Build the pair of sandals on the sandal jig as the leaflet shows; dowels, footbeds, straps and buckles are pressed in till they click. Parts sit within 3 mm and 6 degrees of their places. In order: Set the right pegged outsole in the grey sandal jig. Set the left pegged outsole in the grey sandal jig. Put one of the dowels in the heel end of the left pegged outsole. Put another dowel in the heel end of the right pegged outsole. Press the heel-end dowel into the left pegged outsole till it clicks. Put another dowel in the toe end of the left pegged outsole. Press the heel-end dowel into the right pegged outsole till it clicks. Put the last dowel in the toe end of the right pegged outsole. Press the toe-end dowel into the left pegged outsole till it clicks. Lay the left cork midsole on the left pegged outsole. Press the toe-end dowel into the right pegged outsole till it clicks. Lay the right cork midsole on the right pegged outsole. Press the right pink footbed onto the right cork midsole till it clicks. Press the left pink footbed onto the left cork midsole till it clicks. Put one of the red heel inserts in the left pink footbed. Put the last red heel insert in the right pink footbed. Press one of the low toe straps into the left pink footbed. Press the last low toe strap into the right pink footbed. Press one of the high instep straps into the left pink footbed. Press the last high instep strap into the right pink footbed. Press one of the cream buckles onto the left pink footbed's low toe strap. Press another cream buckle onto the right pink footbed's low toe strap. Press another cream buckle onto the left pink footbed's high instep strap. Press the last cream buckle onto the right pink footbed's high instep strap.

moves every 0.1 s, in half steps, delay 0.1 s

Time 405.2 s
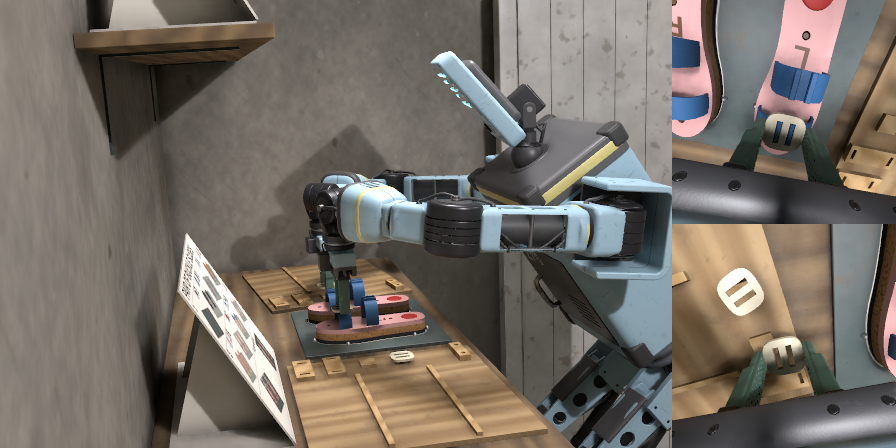C511 R487625707499600500521500402042e533579770 L496619639499600500515501401042e545566578

R502472452500502500500e484478466 L502526497
R500484469 L501518498
R500494486 L501510498
R499498494 L500504500
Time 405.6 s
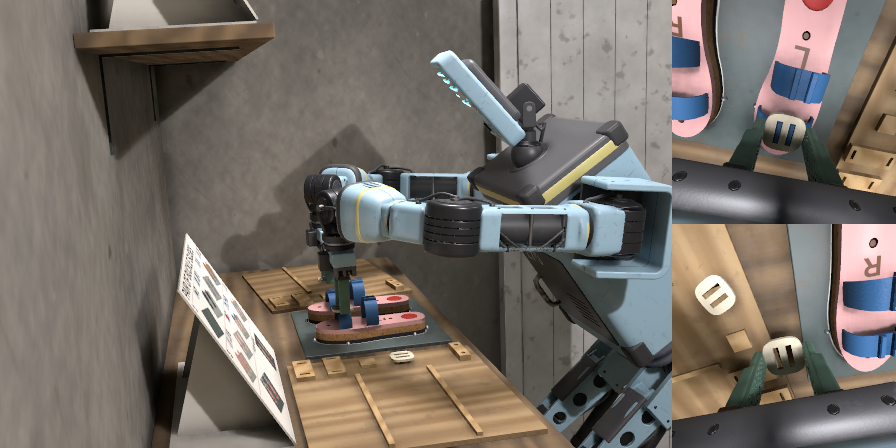C511 R488619698499600500520501402042e529575763 L496619639500600500515500401042e545566578

L500502500
hold
hold
L500502500498500499512
hold
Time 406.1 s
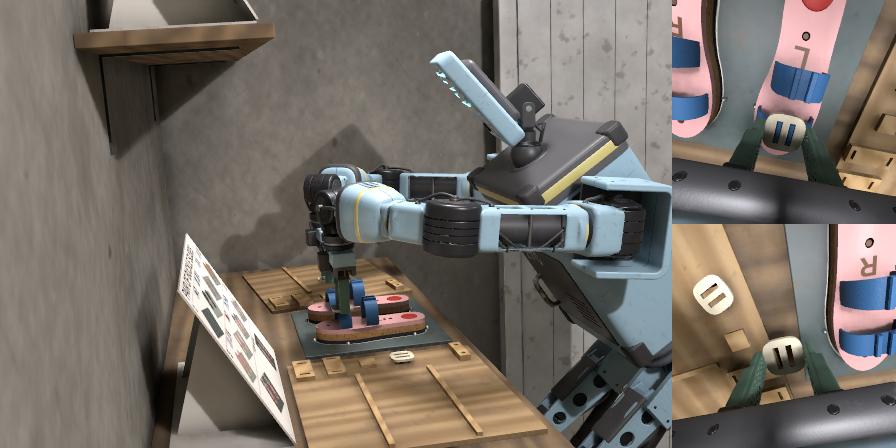C511 R488619698499600500520500402042e529575762 L496619639500600500515500401048e545566579

hold
hold
L500494500
L500480500
R500498496 L504464493
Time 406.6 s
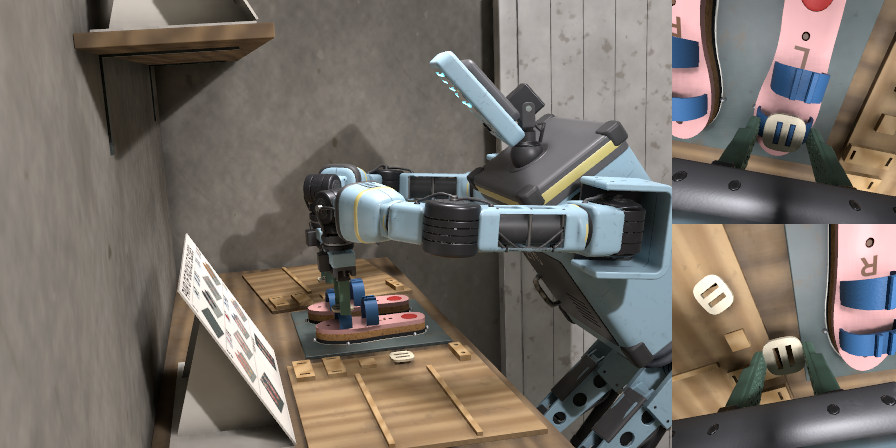C511 R488619698499600500520500402042e529575762 L496618639501600499515499401054e545565579

R502494485500502500500e499500497 L513450482500500500503e512468481
R504488467e491494477 L526454462
R506482449 L543474440
R508476432502502501500 L555498421
